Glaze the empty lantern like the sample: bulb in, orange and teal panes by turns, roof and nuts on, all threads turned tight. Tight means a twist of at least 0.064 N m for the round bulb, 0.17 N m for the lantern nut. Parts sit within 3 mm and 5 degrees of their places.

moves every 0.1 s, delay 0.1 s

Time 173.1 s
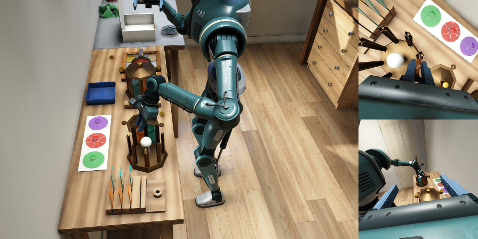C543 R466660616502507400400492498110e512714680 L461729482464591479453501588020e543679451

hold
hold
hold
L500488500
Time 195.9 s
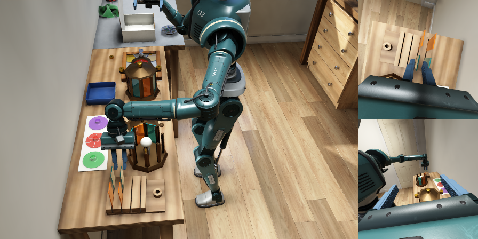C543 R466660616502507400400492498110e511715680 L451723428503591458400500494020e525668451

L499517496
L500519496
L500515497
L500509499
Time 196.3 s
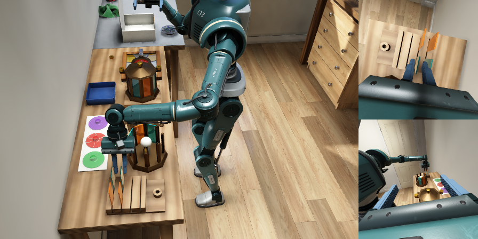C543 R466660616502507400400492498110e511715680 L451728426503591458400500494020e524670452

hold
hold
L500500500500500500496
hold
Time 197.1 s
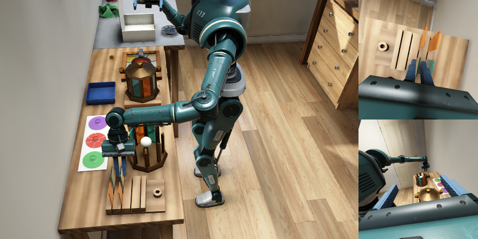C543 R466660616502507400400492498110e511715680 L451731426503591458400500494013e524670452

L500500500500500500497
hold
L500499500500500500497
hold
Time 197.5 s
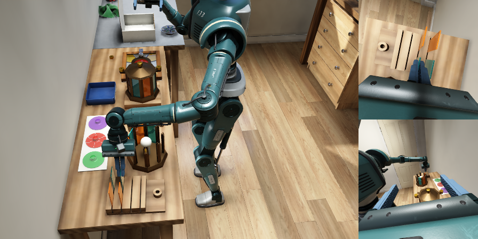C543 R466660616502507400400492498110e511715680 L451731426503591458400500494003e524670452

hold
L500500500500500500506
hold
hold
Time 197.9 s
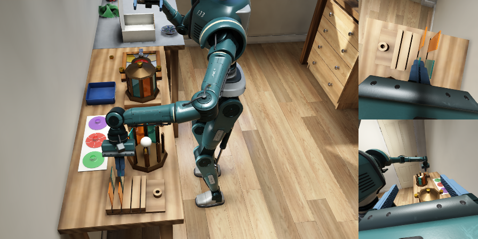C543 R466660616502507400400492498110e511715680 L451730426503591458400500494002e524670452

hold
hold
L500489500
L500477500
L499465500500503501500
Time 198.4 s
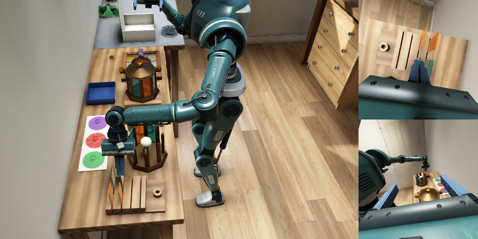C543 R466660616502507400400492498110e511715680 L451728426503591458400500494002e524670452

L499458500499507501500
L499450500499510500500
L500448502500513500500
L503454508500518500500
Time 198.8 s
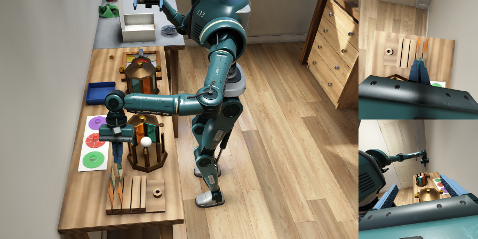C543 R466660616502507400400492498110e511715680 L450709426498591458400500505002e527665450

L507464513499523500500
L507477515499530500500
L505487515500535500500
L505493516500537500500
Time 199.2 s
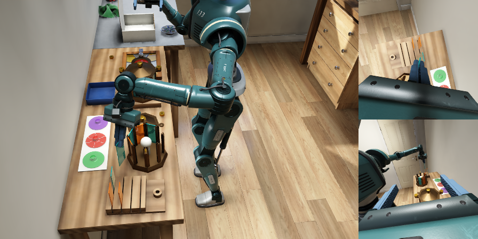C543 R466660616502506400400492498110e511715680 L453696432483591461409500541002e535659448

L507495518500538500500
L509497520500538500500
L510498521500538500500
L510499522500538500500
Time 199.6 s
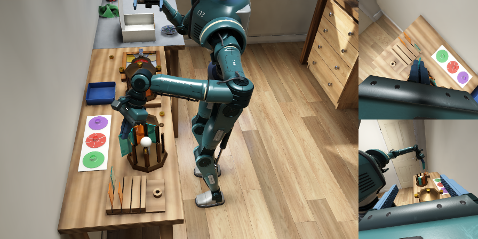C543 R466659616502506400400492498110e511715680 L456694439465591476444500583002e548652447

L511500522500538500500
L512500522500538500500
L512500522500537500500
L511503519499534500500
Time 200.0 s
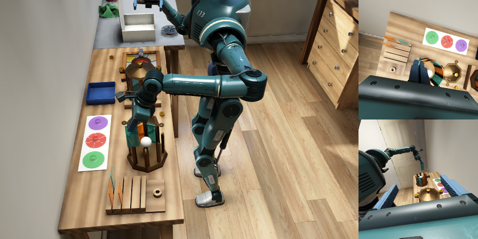C543 R466659616502506400400492498110e511715680 L461694448458591498495500600002e558646449

L509507515499529501500
L506510509500518500500
L503510504
L501508502
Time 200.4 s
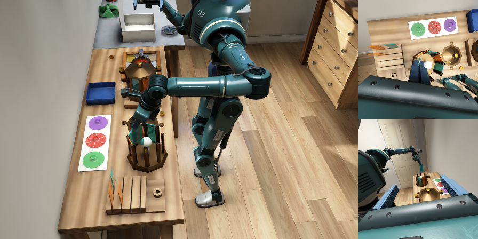C543 R466660616502507400400492498110e511715680 L464697454459591512528500596002e561645450

L500505501500500500500
hold
hold
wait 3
L499502500499500499500
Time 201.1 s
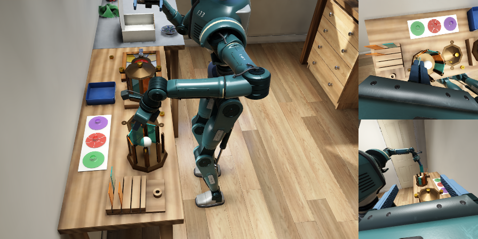C543 R466660616502507400400492498110e511715680 L464699454460591513529500596002e561645449

L499504500499500498500
L499506499
L500507499
L500510500
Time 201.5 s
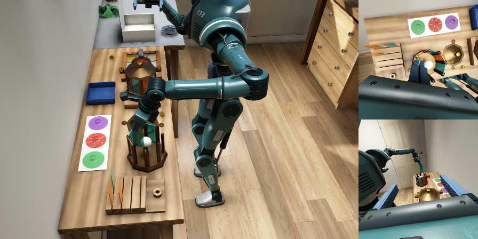C543 R466660616502507400400492498110e511715680 L464701454462592512529500596002e560645449

L500513500
L500521500
L500529500
L501536500
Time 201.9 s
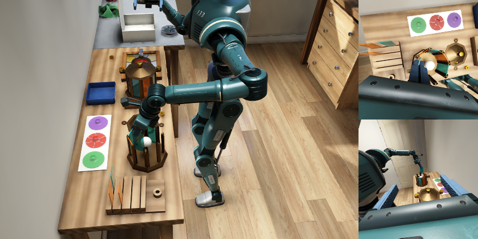C543 R466660616502507400400492498110e511715680 L464708454462592512529500596002e559646449

L501537500
L501534499
L501529499
L501521500
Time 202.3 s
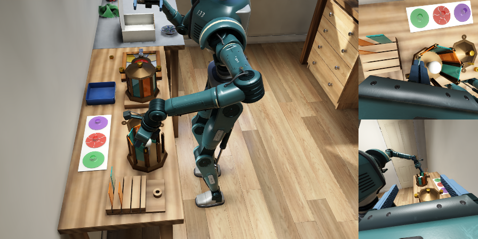C543 R466660616502507400400492498110e511715680 L464723454461591512530500595002e556647448

L501514500500499499500
L501508499
L501506499
hold
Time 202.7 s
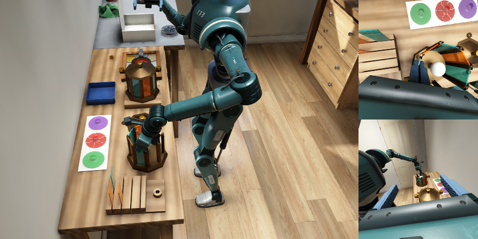C543 R466660616502507400400492498110e511715680 L464729454462592511529500596002e554649448

hold
hold
L501502499500500499518
hold
L500500500
